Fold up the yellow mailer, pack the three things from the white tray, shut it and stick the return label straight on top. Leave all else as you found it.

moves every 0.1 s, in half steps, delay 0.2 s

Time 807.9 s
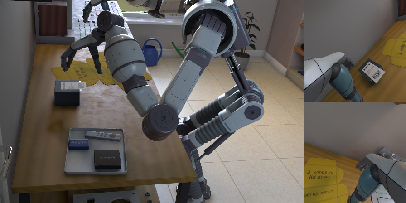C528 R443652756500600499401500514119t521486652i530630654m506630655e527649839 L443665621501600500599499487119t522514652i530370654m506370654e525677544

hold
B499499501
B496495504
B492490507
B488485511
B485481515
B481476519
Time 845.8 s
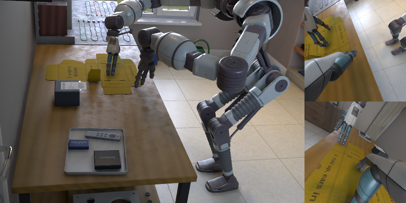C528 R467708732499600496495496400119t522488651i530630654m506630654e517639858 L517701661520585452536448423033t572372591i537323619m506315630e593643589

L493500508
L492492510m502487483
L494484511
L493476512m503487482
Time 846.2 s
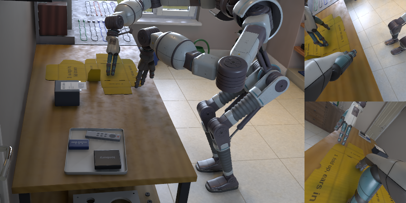C528 R467708732499600496495496400119t522488651i530630654m506630654e517639858 L517700661521584451536446423033t572372591i537323619m506314630e592643589

L492470516m503487482e483484504
L491468518m503487481
Rm499505501 L491470518m502487481
L490472520
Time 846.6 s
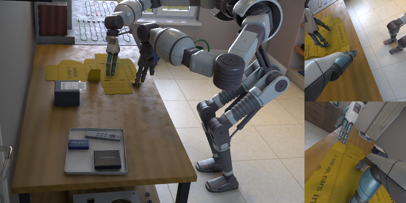C528 R467708732499600496495496400119t521488651i530630654m505630654e517639858 L517694662522583449535445424034t572372591i537323619m507311628e589640590

L490476520m501488481
L492484510m500495491
Rt503502501 Lm499497493
Rm499504501 Lm499499496
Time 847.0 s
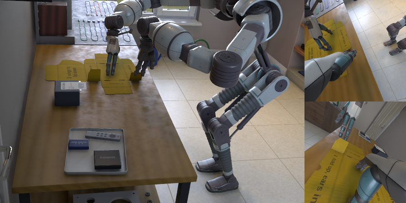C528 R467708732499600496495496400119t521489651i530630654m505631655e517639858 L516689666521584450534445423040t572372591i537323619m508300612e586639591

Lm499500498
Rm500504501 Lm499501500
Rt504502500 Lm499502501
Rt504503500m500503500 Lm499502501
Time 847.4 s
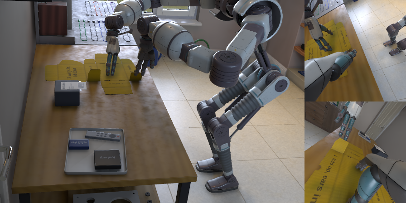C528 R467708732499600496494496400119t521489651i530630654m505631655e517639858 L516689666521584450534446423039t572372591i537323619m507302615e586639591

Rt504502500 Lm499502499
R503532499 Lm500500497
Rm499501501 Lm500499495
Lm500501499
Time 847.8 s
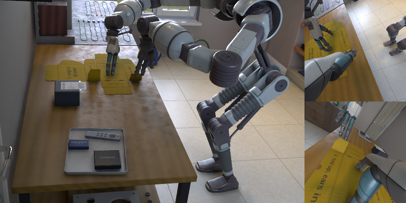C528 R467708732499600497495496400119t522489651i530630654m506633654e517639858 L516689666521584450534446423036t572372591i537323619m506307620e586639591

Rm499500501 Lm500501501
Lm500502503
Rt504502501 L497504497m501501503
Rm500499502 L500506483m501501503
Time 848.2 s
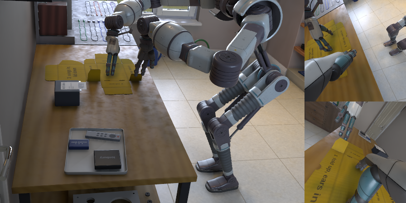C528 R467708732499600497495496400119t522489651i530630654m506632654e517639858 L516689666521584450534446423036t572372591i537323619m506308620e586639591

L504510465
L505526459m500501502
Rm500499501 L502544465m500502503
Rm500498501 L499558478m500501503
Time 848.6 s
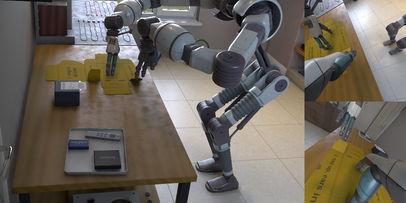C528 R467708732499600496495496400119t523489651i530630654m506632654e517639858 L517691660521584450534446423035t572372591i537323619m507309623e591639589

L497560490e511514498
L494544511
Rm500497502 L490518528
L493510525m500499499
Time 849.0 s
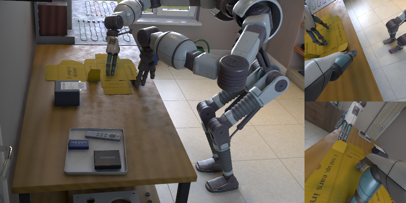C528 R467708732499600497495496400119t523489651i530630654m506632654e517639858 L517701658521584451534446423035t572372591i537323619m507310626e593642588

Rm500497502 L496508511m500499498
Lm500499498
Rm500496502 Lm500499498
Lm500501501
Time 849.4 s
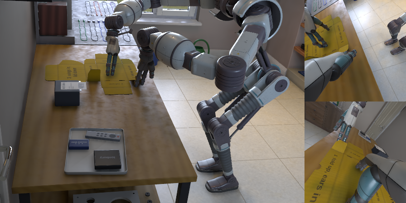C528 R467708732499600496495496400119t523489651i530630654m506632654e517639858 L517701662521585451535447423035t572372591i537323619m506309624e591643589

Lm501502502
hold
Rm500495502 Lm501502503
Lm501502503
hold
